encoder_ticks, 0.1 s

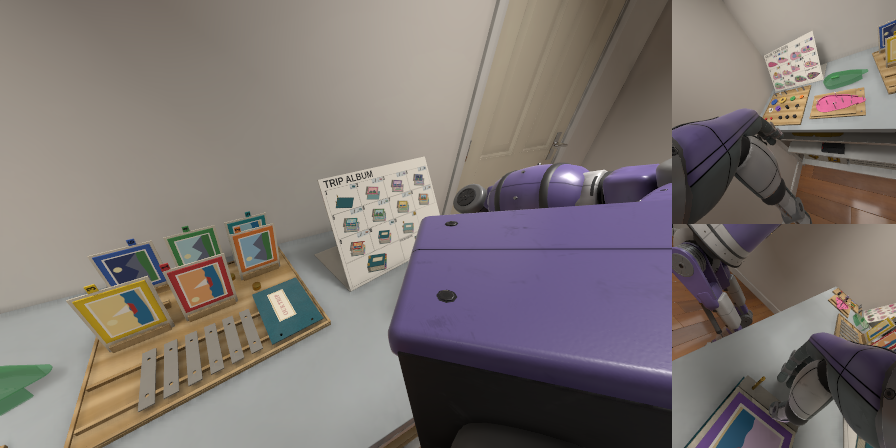R joints 103 136 -103 100 135 -77 -118, 87 -517 56, 0 -1 -100, 41 91 -1, 28, tips 15 25 124, 21 68 126, 4 68 125, -12 69 122. L joints 98 119 -23 125 116 -84 20, 290 380 362, 0 0 -100, -100 0 0, 96, tips 15 12 123, 21 -106 124, 4 -106 125, -13 -107 122. Torso joints 380. Base. Head -65 30. Camera 140 -82 464, 36 -79 -50, -91 -42 0
3218,3600,874,3188,3585,1169,704,28,15,25,124,21,68,126,4,68,125,-12,69,122,3160,3404,1788,3473,3372,1088,2280,96,15,12,123,21,-106,124,4,-106,125,-13,-107,122,380,0,0,2048,1306,2390

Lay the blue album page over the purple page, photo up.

3255,3605,872,3187,3558,1149,724,28,15,24,124,21,68,126,4,68,125,-12,70,121,3161,3405,1784,3475,3371,1089,2280,96,15,12,123,21,-106,124,4,-106,125,-13,-107,122,381,0,0,2048,1306,2390
